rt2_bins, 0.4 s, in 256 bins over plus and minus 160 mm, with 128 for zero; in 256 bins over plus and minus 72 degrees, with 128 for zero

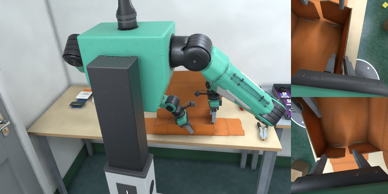R 411 -311 91, -6 -2 -100, 98 17 -6, 76. L 330 -199 42, 10 -49 -87, -99 -17 -2, 24. Base. Camera -790 -344 925, 82 29 -50, 29 -95 -9

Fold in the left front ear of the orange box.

0 129 128 128 128 128 128 78 126 139 129 135 130 128 95 128 128 128
